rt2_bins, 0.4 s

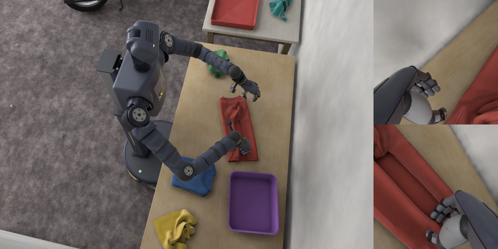R 566 -100 811, -21 -11 -97, 85 47 -24, 23, tips 15 28 124, 21 65 125, 4 65 126, -13 66 122, -28 68 109. L 587 201 881, 9 -1 -100, -99 12 -9, 33, tips 15 -23 124, 21 -71 126, 4 -70 125, -12 -71 122, -27 -73 109. Base. Camera 453 -776 2382, -12 44 -89, 98 21 -2

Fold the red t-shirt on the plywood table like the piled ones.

0 128 125 142 131 120 134 158 128 122 128 128 134 128 128 133 128 128 134 128 128 134 128 134 100 132 128 133 101 158 128 130 128 128 126 128 128 126 128 128 126 128 128 126 128 128 128 128
